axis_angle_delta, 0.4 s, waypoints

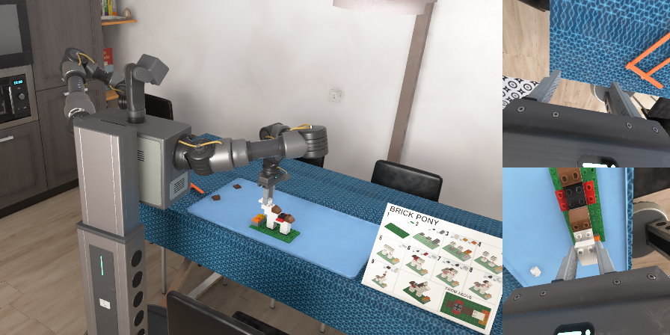R 360 -406 137, 0 0 -100, -99 16 0, 30. L 450 350 188, 0 0 -100, -17 -99 0, 85. Base. Camera -1214 -964 1025, 84 34 -41, 40 -91 7

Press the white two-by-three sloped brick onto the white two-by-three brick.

right position: 0.0 0.0 -0.5; gripper: 2.0
left position: 0.0 0.0 0.0
base: 0.0 0.0 0.0
